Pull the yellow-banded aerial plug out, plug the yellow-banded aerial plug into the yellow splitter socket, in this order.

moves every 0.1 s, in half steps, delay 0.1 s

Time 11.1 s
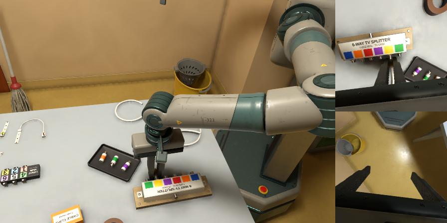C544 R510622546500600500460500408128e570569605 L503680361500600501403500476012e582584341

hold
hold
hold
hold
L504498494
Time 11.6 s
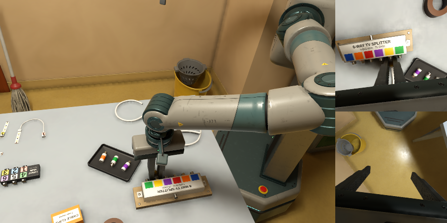C544 R510622546500600500460500408128e570569605 L504680360500600502403500477012e582584341

R504498500 L502498504
L501498506
hold
R503498503 L502498504
hold
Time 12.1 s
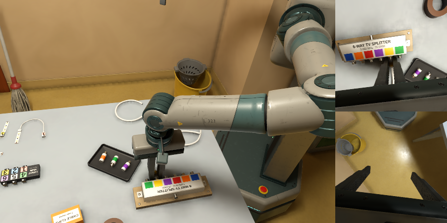C544 R510622545500600500460500408128e570569605 L504680360500600500403500476012e582584341

hold
hold
L501498506500500500520
L501498506
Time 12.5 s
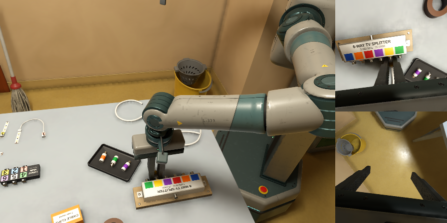C544 R510622545500600500460500408128e570569605 L504680360500600500403500476012e582584341

L503498503
hold
L504488498
L502474499
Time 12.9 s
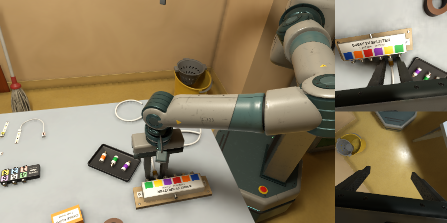C544 R510622546500600500460500408128e570569605 L503680361500600500403500476032e582584341

R503498501 L501448502
L501420506
L500398509500500500518e514492498
L501388513e510498498
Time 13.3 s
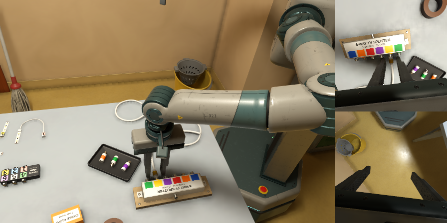C544 R510622546500600500460500408128e570569605 L503674361500600500403500476032e583583341

L500392513500500500514e508498498
L500408513
L501434511
L501462506
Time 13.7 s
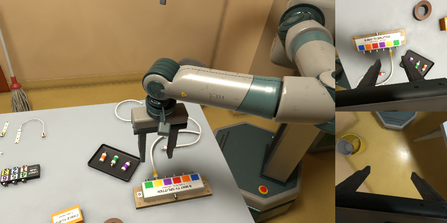C544 R510622546500600500460500408128e570569605 L503658363500600500403500476064e586581341

L502482504
hold
hold
hold
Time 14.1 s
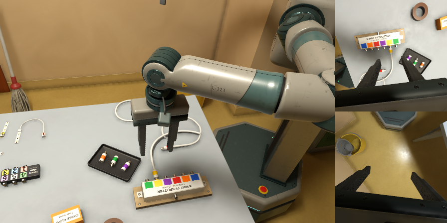C544 R510622546500600500460500408128e570569605 L503653363500600500403500476064e585581341

hold
hold
hold
hold
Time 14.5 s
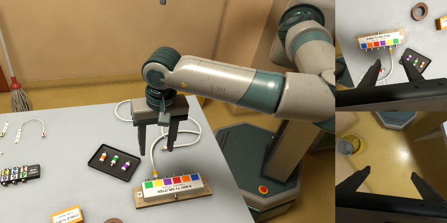C544 R510622546500600500460500408128e570569605 L503653363500600500403500476064e585581341

hold
hold
hold
hold
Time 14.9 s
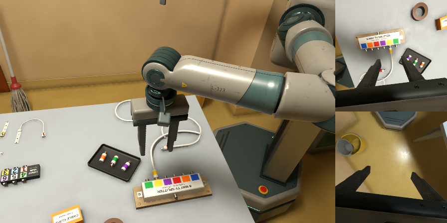C544 R510622546500600500460500408128e570569605 L503653363500600500403500476064e585581341

done
